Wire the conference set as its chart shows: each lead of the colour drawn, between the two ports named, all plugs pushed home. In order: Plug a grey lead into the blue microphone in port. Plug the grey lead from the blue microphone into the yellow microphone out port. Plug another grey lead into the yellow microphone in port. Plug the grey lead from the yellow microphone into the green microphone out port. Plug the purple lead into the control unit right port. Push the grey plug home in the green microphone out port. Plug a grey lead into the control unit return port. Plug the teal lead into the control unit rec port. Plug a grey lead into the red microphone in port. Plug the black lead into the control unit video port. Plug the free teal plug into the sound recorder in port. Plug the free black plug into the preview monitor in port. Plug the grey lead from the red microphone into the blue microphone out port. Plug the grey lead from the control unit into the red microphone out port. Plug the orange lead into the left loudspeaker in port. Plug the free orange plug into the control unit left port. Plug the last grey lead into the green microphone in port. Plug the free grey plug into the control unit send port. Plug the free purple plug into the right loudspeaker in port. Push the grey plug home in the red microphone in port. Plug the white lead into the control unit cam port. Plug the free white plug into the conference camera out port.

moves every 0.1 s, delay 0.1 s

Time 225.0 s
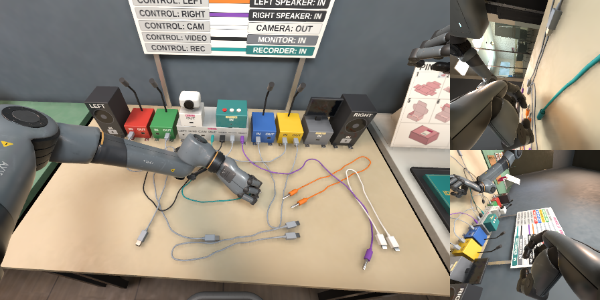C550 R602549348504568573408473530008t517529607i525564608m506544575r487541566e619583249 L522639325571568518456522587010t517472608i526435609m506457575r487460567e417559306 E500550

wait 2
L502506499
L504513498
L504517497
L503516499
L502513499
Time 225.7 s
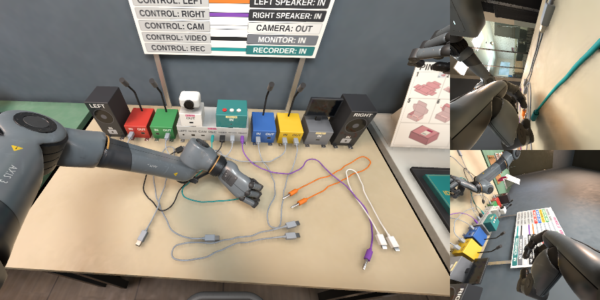C550 R602549348504568573409473530008t517529607i525564608m506544575r487541566e619583249 L523644324571568518456522587010t517472608i526435609m506457575r487460567e419563306 E500550

L500511499
L500508500
L500506500
L500506500
Lt501496500i500504500
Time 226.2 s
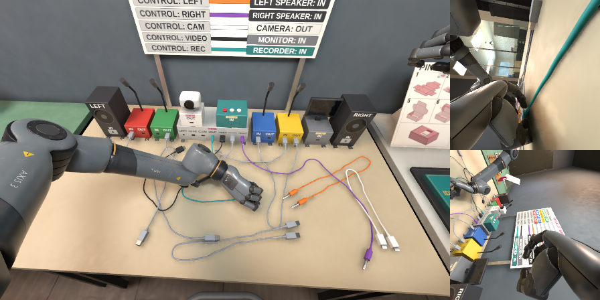C550 R602549348504568573408473530008t517529607i525564608m506544575r487541566e619583249 L524648324571567519456522587009t516471607i526435608m506457575r487460567e420566306 E500550

hold
hold
Li500504501
hold
Lt501498500i500504501
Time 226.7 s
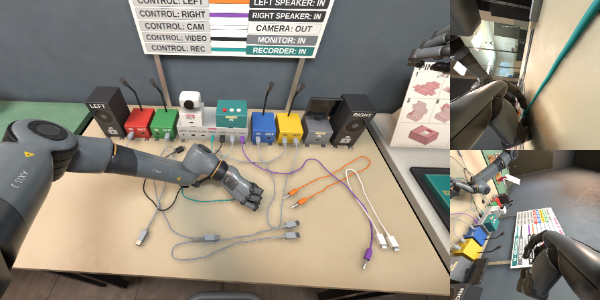C550 R602549348504568573409473530008t517529607i525564608m506544575r487541566e619583249 L524649324571568518457523587004t517468607i525437608m506457575r487460567e420566306 E500550

hold
Lt500497501i499504501
hold
Lt500497500i500504501
L498506503t500501499i500500501
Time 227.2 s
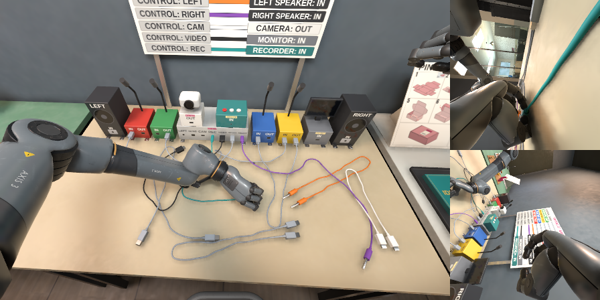C550 R602549348504568573409473530008t517529607i525564608m506544575r487541566e619583249 L524648324572568518457523587000t517465608i525439608m506457575r487460567e420566306 E500550

Lt501499498i500502499m500500499r500500499
Lt501497498i500505498m500500497r500500497
Lt501495498i500507498
L498504502m500500497r500500497
L498500502m500500497r500500497
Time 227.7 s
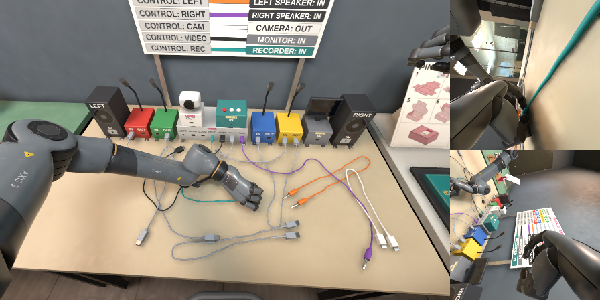C550 R602549348504568573409473530008t517529607i525564608m506544575r487541566e619583249 L524648324571568518457523587000t518463606i525440608m506456573r487460564e420566306 E500550

L498498502m500500497r500500497
L499495501m500500497r500500497
L500494500t501498499i500503498m500500497r500500497
Lt500499500i500502499m500500497r500499498
L500499500m500499498
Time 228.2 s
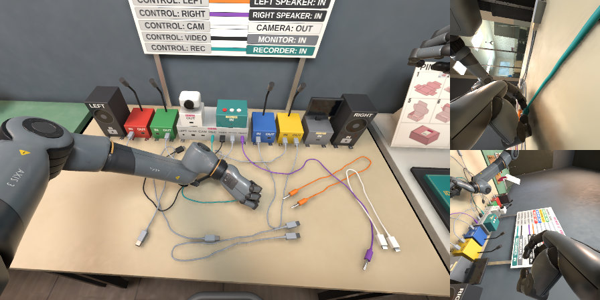C550 R602549348504568573409473530008t517529607i525564608m506544575r487541566e619583249 L524647324571568518456522587000t517464607i525441609m506456568r487460560e419565305 E500550

Lr500499500
Lt500498499m500500501
hold
L500494499t501495498i500504498r500500501
L500485499t501492497i499507496m500500499e496488501
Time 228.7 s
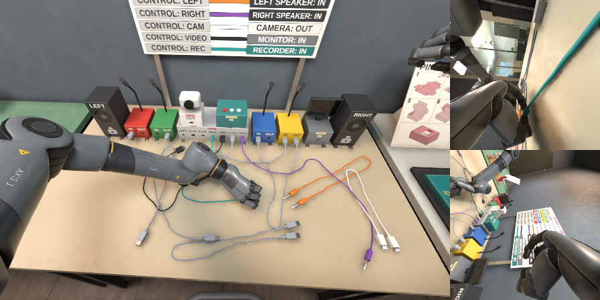C550 R602549348504568573408473530008t517529607i525564608m506544575r487541566e619583249 L524647324571568518456522587000t517464607i525441609m506456567r487458559e419565305 E500550

L499475501500498500500i499508496m500499498r500499499e491481500
L499467502500496500500r500499498e488478499
L497464506500492500500t502492496i499509495m500499498e482478495
L493468512500487500500m500500498r500500498e478483491
L491475517500483499500e478492489
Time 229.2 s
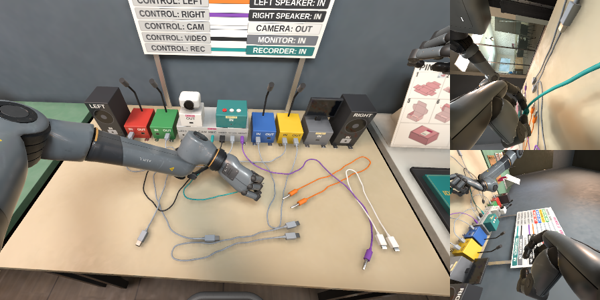C550 R602550348504568573409473530008t517529607i525564608m506544575r487541566e619583249 L523633325569568524450522584000t516463607i525441609m506455565r486457558e414555305 E500550

L491482519500482499500
L491487519500482500500t502491496i499510494
L492490519500482500500
L492491520500482499500
L491492520500482499500t503491496
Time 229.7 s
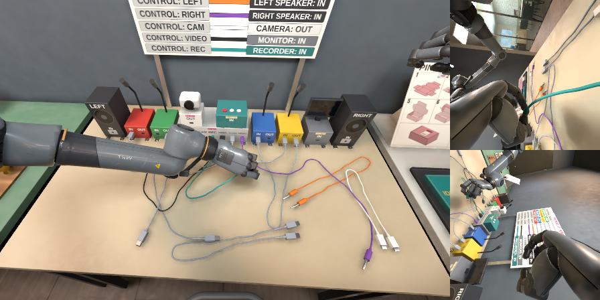C550 R602550348504568573408473530008t517529607i525564608m506544575r487541566e619583248 L519623336558568545425522563000t516463607i525441609m506455564r486458556e403554299 E500550

L490493520501482500500
L491494520500482500500t503489495i499512493
L491494522500482500500t503487493i499514491
L491495522501482500500t503485492i499515490
L491496522501482499500t504483491i499517489
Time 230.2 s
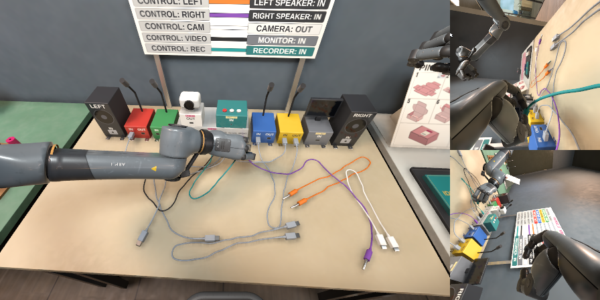C550 R602550348504568573408473530008t517529607i525564608m506544575r487541566e619583249 L513620349539568561409522534000t517463607i525441609m506455564r486458556e398563292 E500550

L491497523500482499500t505481489i499519487
L491498525500482500500
L491500526501482500500
L493505526501484500500
L496511525501489500500
